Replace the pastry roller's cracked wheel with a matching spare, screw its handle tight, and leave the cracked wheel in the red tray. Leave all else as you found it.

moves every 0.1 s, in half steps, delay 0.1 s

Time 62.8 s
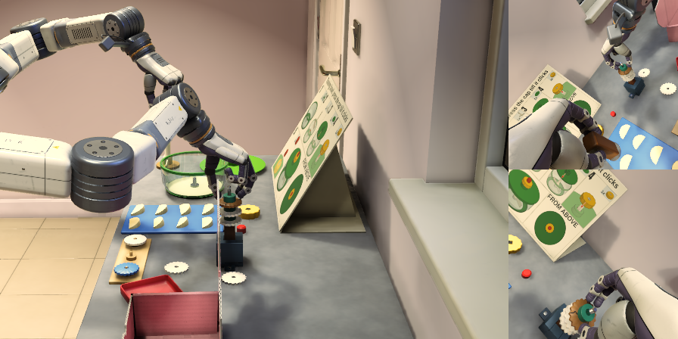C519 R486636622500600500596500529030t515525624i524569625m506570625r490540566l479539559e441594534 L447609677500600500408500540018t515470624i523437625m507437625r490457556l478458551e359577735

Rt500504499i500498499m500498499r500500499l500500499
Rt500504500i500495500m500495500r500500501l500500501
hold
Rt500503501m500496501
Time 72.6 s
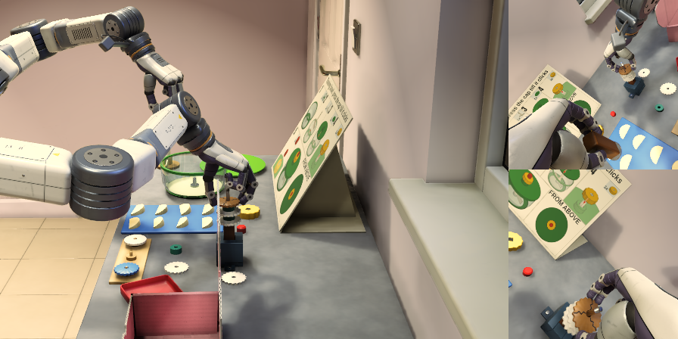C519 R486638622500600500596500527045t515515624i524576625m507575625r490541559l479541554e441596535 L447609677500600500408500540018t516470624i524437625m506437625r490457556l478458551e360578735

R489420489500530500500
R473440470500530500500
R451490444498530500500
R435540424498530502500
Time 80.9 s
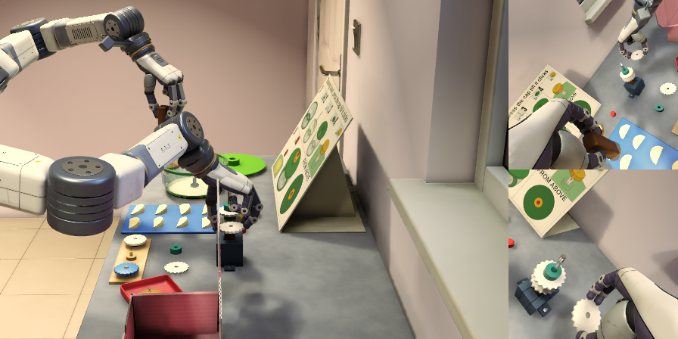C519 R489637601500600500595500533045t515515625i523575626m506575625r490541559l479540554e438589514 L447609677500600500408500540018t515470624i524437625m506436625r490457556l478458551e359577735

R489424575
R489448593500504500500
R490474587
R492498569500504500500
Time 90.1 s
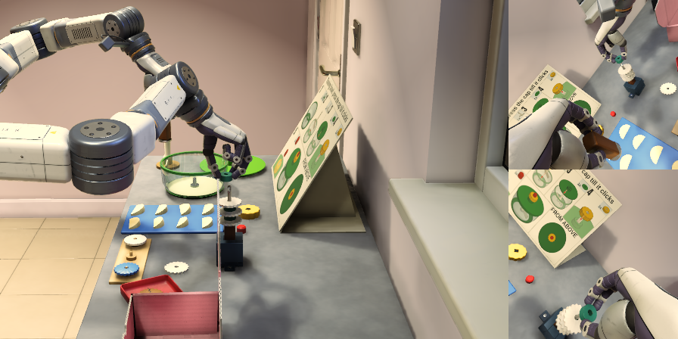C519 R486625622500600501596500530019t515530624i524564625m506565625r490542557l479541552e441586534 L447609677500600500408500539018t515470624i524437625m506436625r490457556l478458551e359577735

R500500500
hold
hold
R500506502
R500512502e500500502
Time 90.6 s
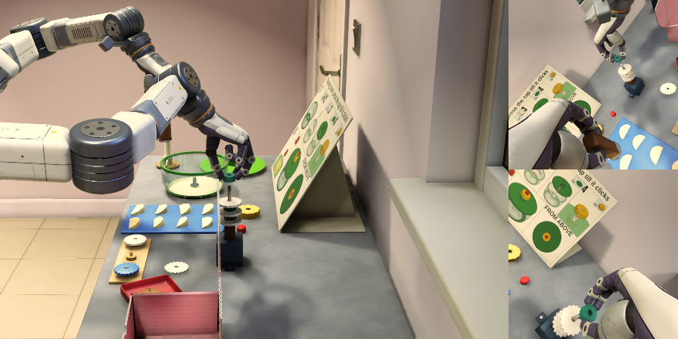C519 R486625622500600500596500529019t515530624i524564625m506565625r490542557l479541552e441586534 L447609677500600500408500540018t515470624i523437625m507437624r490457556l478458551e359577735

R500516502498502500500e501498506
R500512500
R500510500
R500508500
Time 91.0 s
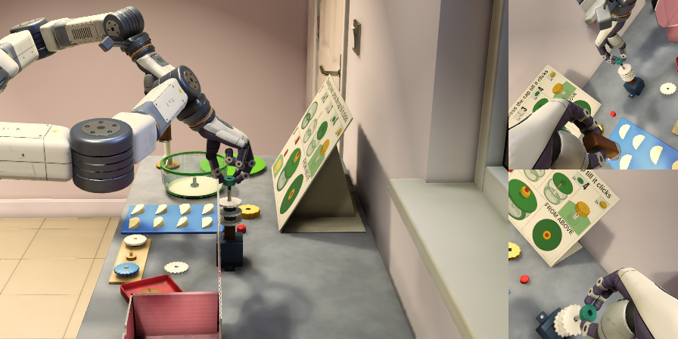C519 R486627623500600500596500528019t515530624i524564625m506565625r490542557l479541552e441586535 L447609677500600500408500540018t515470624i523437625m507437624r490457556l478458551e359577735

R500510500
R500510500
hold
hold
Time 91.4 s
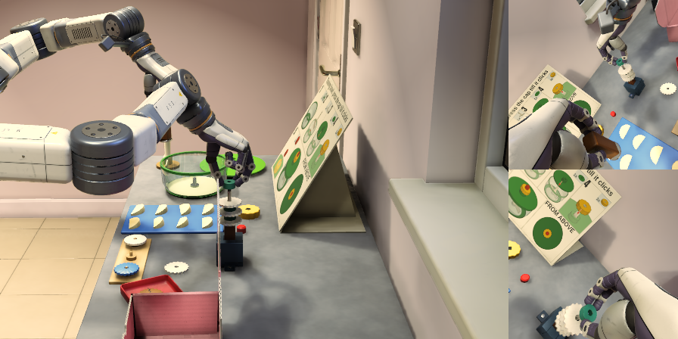C519 R486629623500600500596500528019t515530624i524564625m506565625r490542557l479541552e441587535 L447609677500600500408500540018t515470624i523437625m507437624r490457556l478458551e359577735

hold
R500514500
R500526500
R500538500
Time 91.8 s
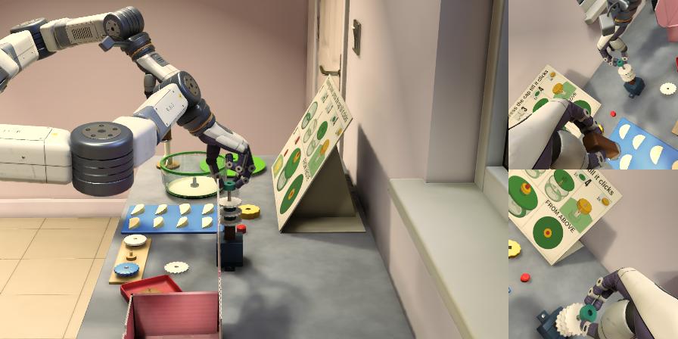C519 R486631623500600500596500528019t515530624i524564625m506565625r490542557l479541552e441588535 L447609677500600500408500540018t515470624i523437625m507437624r490457556l478458551e359577735

R502534500t501505499i499497499m500498499
R500524500t500502500i500499500m500499500
R500510500t500499500i500501500m500501500
Rt500497500i500503500m500503500
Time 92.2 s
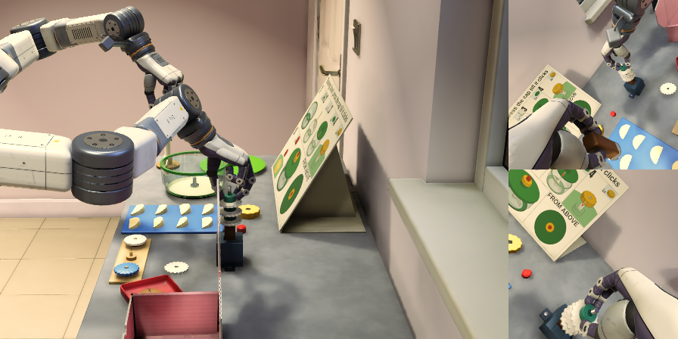C519 R487636623500600500596500528020t515529624i524565625m506565625r490542557l479541552e441591535 L447609677500600500408500540018t515470624i523437625m507437624r490457556l478458551e359577735

Rt500495500i500505500m500505500
Rt500493500i500507500m500507500r500500503l500499503
Ri500505500m500505500r500499504
hold
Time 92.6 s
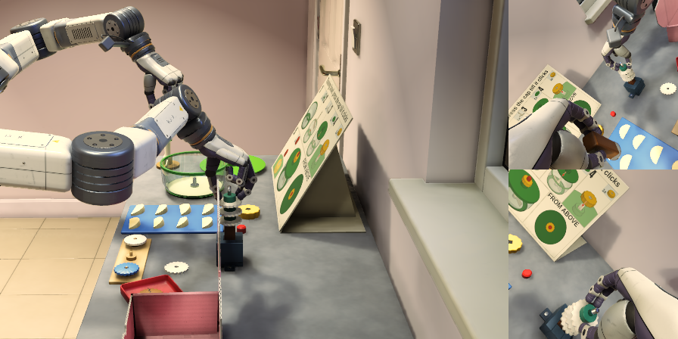C519 R487636623500600500596500528033t515523624i524571625m506572625r490541560l478540554e441591535 L447609677500600500408500540018t515470624i523437625m507437624r490457556l478458551e359577735

Rt500499500l500500502
Rr500500502
Rl500500502
Rr500500502
Rr500500502l500500502
hold
R500490500500494500500t500488500i500512500m500512500r500500502
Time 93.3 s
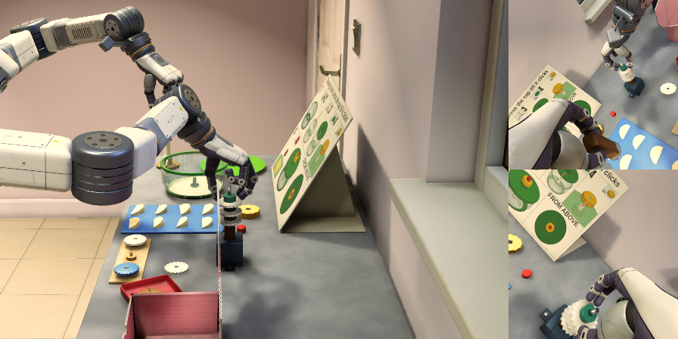C519 R487636623500600500596500528035t515522624i524572625m506572625r490541564l478540558e441591535 L447609677500600500408500540018t515470624i523437625m507437624r490457556l478458551e359577735

R500472500500486500500
R492452497502480500500r500499502l501499502
R477438490500478500500m500503500
R450448481500478500500l501499501e498470456
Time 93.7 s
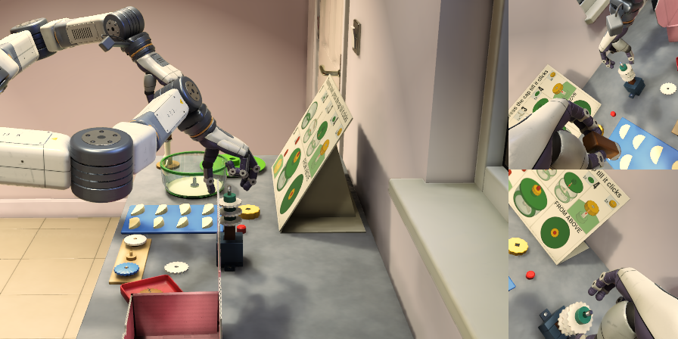C519 R485629622500600500592500539058t515510624i524584625m506584625r490540566l479539560e441588531 L447609677500600500408500540018t515470624i523437625m507437624r490457556l478458551e359577735

R423476471500476500500
R402508463500476500500
R396526459500476500500
R408546464500478500500 Lt501481494i499510497m499507498
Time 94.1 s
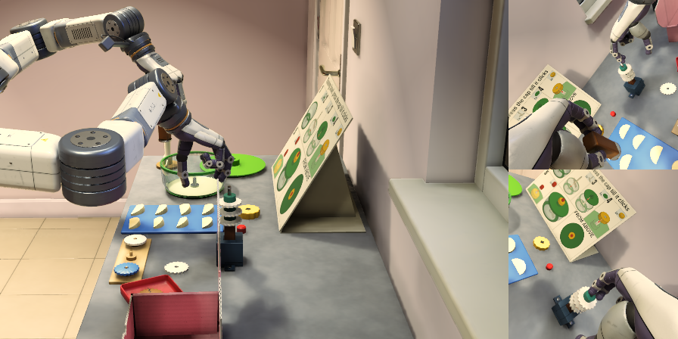C519 R469627616501600500585499552059t515510624i524584625m506584625r490540566l479539560e440587520 L447609677500600500408500540018t515470624i523437625m507437624r490457556l478458551e359577735

R429570472500478502500
R456594484500476502500e485546465
R479606494500476502500
R496610498500476500500
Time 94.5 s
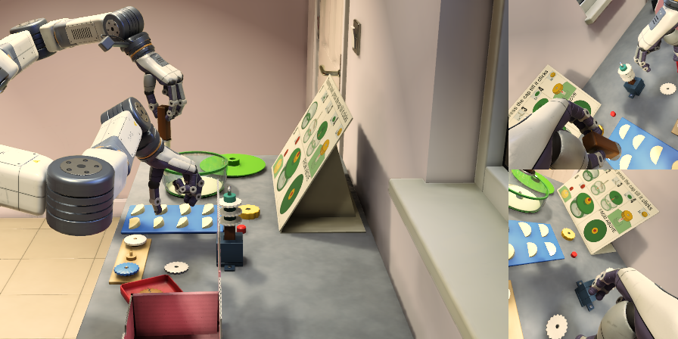C519 R459643612501600500576499565059t515510624i524584625m506584625r490540566l479539560e437596512 L447609677500600500408500540018t514470624i524437625m506436625r490457556l478458551e359577735

R500604500500478500500
R502592500500478500500
R500572500500478500500
R500548500500482500500
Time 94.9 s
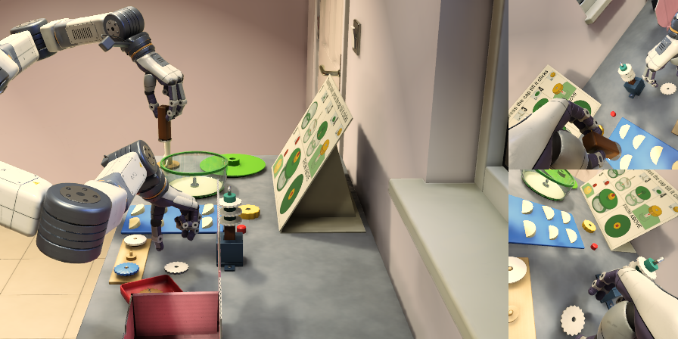C519 R459661612500600500566500576059t515510624i524584625m506584625r490540566l479539560e434605511 L447609677500600500408500539018t514470624i524437625m506436625r490457556l478458551e360577735

R500522500500490500500
R500506500
hold
hold
R500516498 Lt503482494m500509497
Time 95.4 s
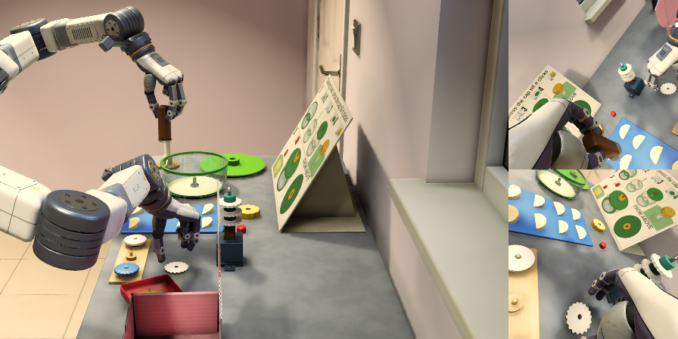C519 R459664612500600500562500578059t515510624i524584625m506584625r490540566l479539560e433606510 L447609677500600500408500540018t514470624i524437625m506436625r490457556l478458551e360577735

R502534498t500501500i500499500e496512502
R502546498t500506500i500497500m500497500r500501498l500500499
R502540500t500501500i500499500m500499500r500501500l499500500
R500526500t500505500i500497500m500497500r500500499l500500499
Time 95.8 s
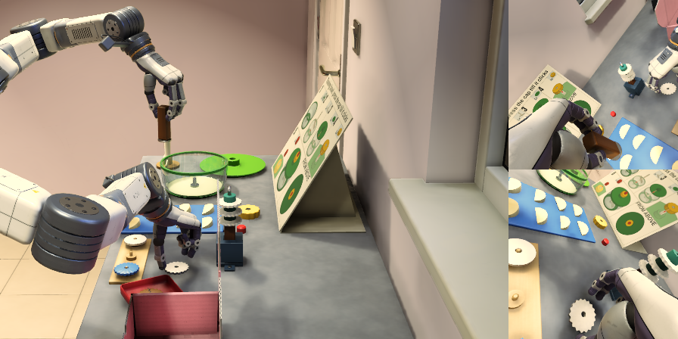C519 R459670612500600500562500578055t515512624i524582625m506583625r490540565l479539559e433609511 L447609677500600500408500540018t515470624i524437625m507437625r490457556l478458551e359577735

Rt500499500i499500500m500499500r500500501l500500501
R498502500i499500500
Rt500504500i500495500m500495500
hold
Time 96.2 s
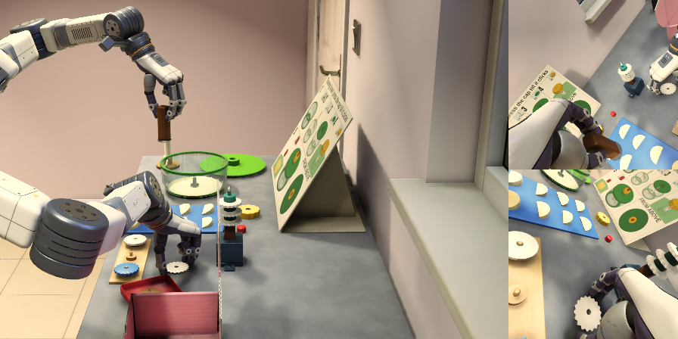C519 R459672612500600500562500578052t515513624i523581625m506581625r490540566l479539560e432610511 L447609677500600500408500540018t515470624i524437625m507437625r490457556l478458551e359577735

Rt500505500m500495500
Ri500495500m500495500
Rt501500500i500495500m500495500
Ri500500501m500499500
Rt501506500i500499500m500499500r500500499l500500499
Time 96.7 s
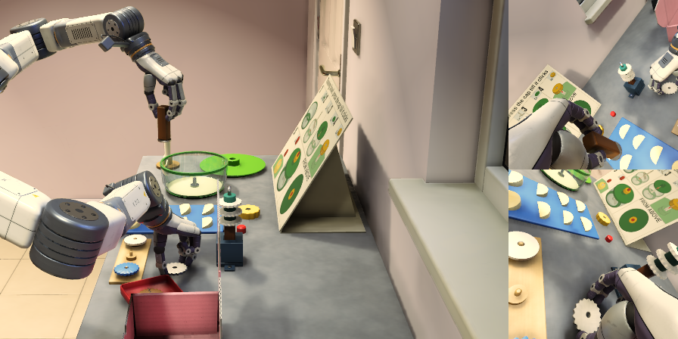C519 R459672612500600500562500578046t515514625i524575625m506575626r490540566l479539560e432610511 L447609677500600500408500540018t515470624i524437625m507437625r490457556l478458551e359577735

Rt500508499m500499499r500500497l501500497
Rt500509499i500498499m500498499
Ri500497499m500497499r500500497
Ri499496499r500500497l500500497
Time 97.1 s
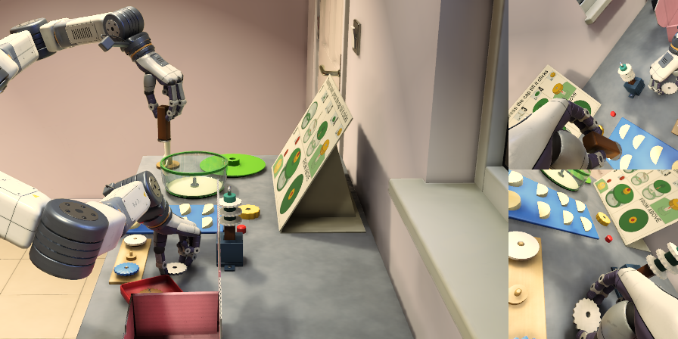C519 R459672612500600500562500578045t515516624i524576625m506575625r491540563l479539557e432610511 L447609677500600500408500540018t515470624i524437625m507437625r490457556l478458551e359577735

hold
Rr499500497
hold
R502490500500504500500r499501498l500501499
R502472500500512500500
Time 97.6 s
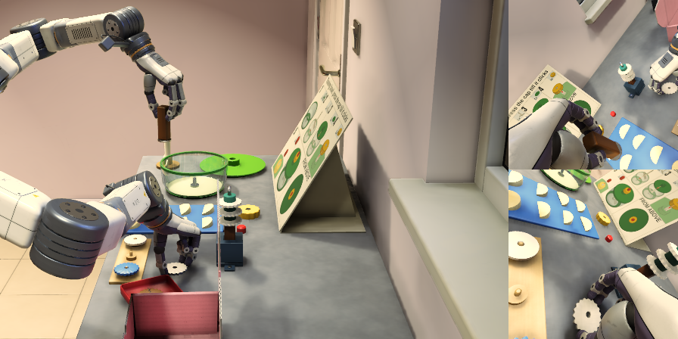C519 R459672612500600500562500578045t515516624i523575625m506575625r490540560l479539555e432610511 L447609677500600500408500540018t515470624i524437625m507437625r490457556l478458551e359577735

R500446502500520500500
R498422500500522500500
R498402500500522500500e514456505
R500390500500522500500e519442506
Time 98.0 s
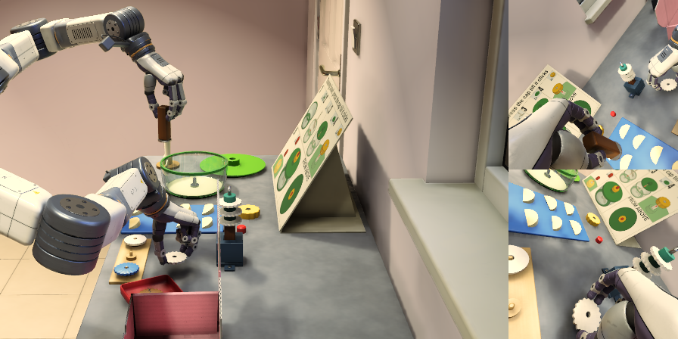C519 R459661612500600500571500570045t515516624i523575625m506575625r490541559l478540554e434606511 L447609677500600500408500540018t515470624i524437625m507437625r490457556l478458551e359577735

R500386502500524500500
R500386500500524500500
R513392505500522500500
R531402511500522500500
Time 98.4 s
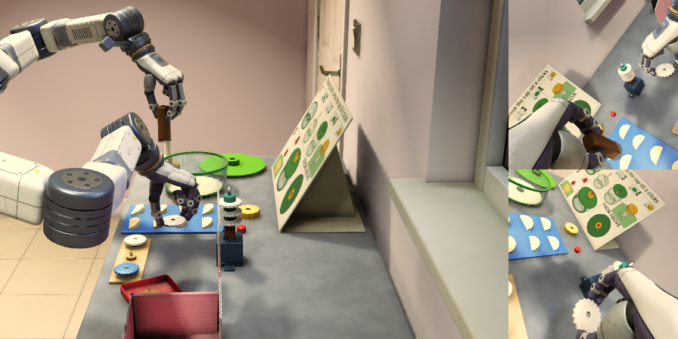C519 R459639612500600500581499558045t515516624i523575625m506575625r490541559l478540554e437595514 L447609677500600500408500540018t515470624i524437625m507437625r490457556l478458551e360577735

R558420523498522500500e518448547
R583442532498524500500e517456557 Le500498500
R598464539500524500500e514472563
R598476537500524500500e510482563
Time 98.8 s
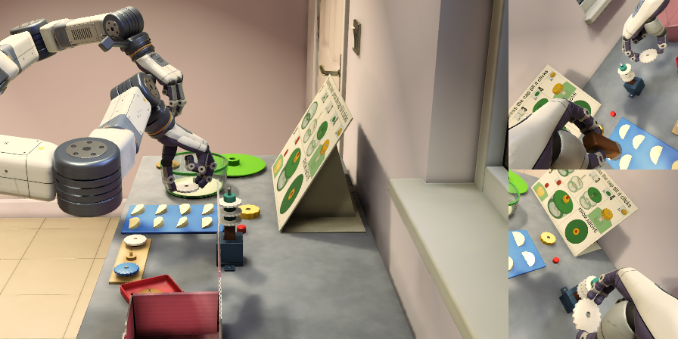C519 R471625616500600500589500545044t515516624i523575625m506575625r490541559l478540554e440587524 L447609677500600500408500540018t515470624i524437625m507437625r490457556l478458551e360577735

R581492531500522500500e508488560
R560506523500522498500
R538516515500518498500
hold
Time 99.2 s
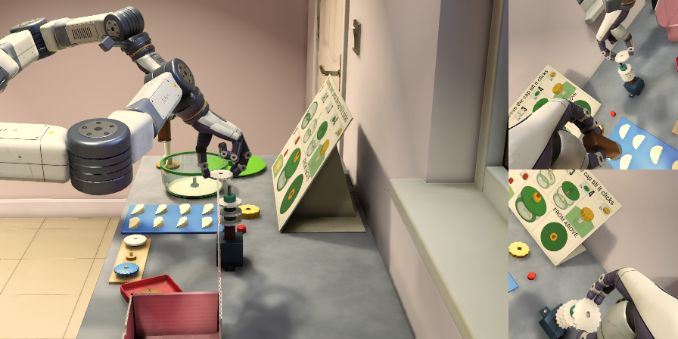C519 R485624622500600500595500532044t515516624i523575625m506575625r490541559l478540554e441585534 L447609677500600500408500540018t515470624i524437625m507437625r490457556l478458551e359577735

Lt503481494m499509496
hold
hold
R504508502
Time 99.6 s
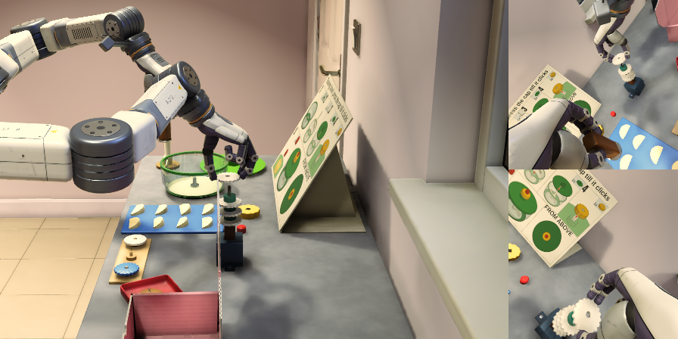C519 R486625622500600500596500529044t515516624i523575625m506575625r490541559l478540554e441586534 L447609677500600500408500540018t516470624i524437625m506437625r490457556l478458551e359577735

R506518503
R506520503502502500500t499507500i500497500
R502516502
R500510500
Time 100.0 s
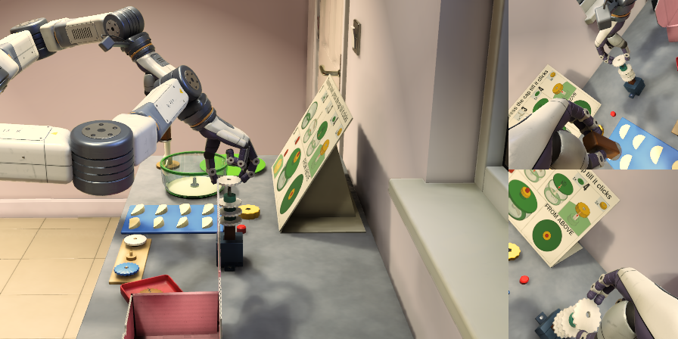C519 R487627623500600500596500528044t514516625i524575625m506575625r490541559l478540554e441587535 L447609677500600500408500540018t516470624i524437625m506437625r490457556l478458551e359577735

R498508498
R500508500
R500508500
R500506500
